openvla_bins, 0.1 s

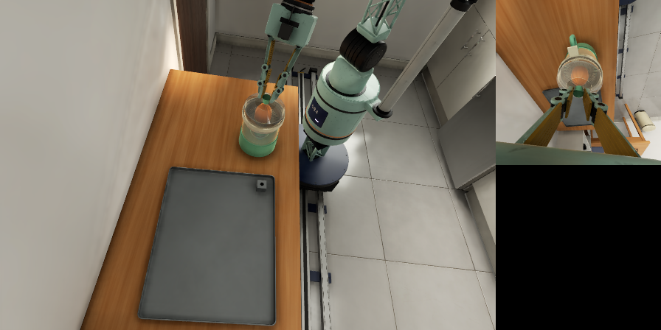R 66 -230 897, -28 80 54, 90 41 -14, 26. Base. Camera 903, 10 -52 -85

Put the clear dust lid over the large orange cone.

128 127 129 126 127 128 24 128 128 128
